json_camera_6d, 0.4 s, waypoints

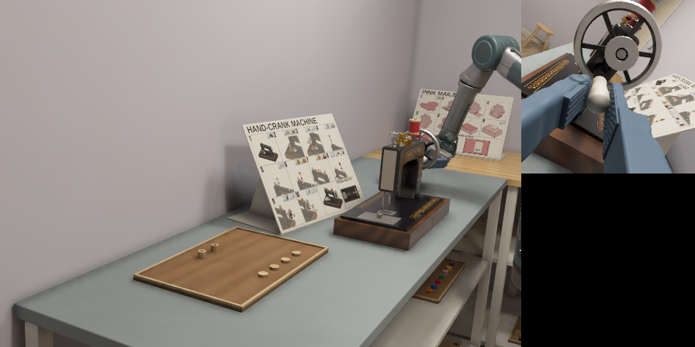R 489 -48 1939, -51 15 -85, -77 -51 38, 19. Base. Camera 521, 5 -97 -23
{"arm": {"position": [0.489, -0.048, 1.939], "rotation": [0.375, -0.848, -0.375, -0.774, -0.509, 0.376], "gripper": 0.019}, "base": [0.000, 0.000, 0.000]}

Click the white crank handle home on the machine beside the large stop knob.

{"arm": {"position": [0.485, -0.047, 1.931], "rotation": [0.375, -0.848, -0.375, -0.775, -0.509, 0.376], "gripper": 0.013}, "base": [0.000, 0.000, 0.000]}
